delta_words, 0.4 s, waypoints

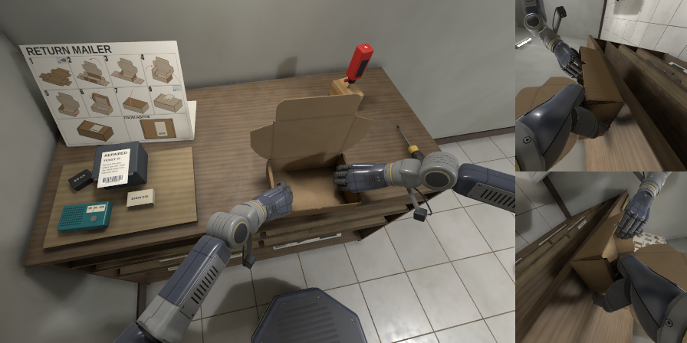R 283 625 323, -8 87 49, -98 2 -19, 22, tips 15 28 124, 21 66 125, 4 66 125, -13 66 121, -28 68 109. L 61 627 270, -1 76 65, -99 10 -13, 16, tips 15 -31 125, 21 -62 126, 4 -62 125, -12 -62 122, -27 -64 109. Base. Camera 1473, 2 87 50, 100 -2 0

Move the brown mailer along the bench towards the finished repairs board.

R right 4 away 1 close 14t500506500i500494500m500491500r500491500l500491500 L right 0 close 5t500496499i501502500m500500501r500500500l500500500 B500500500
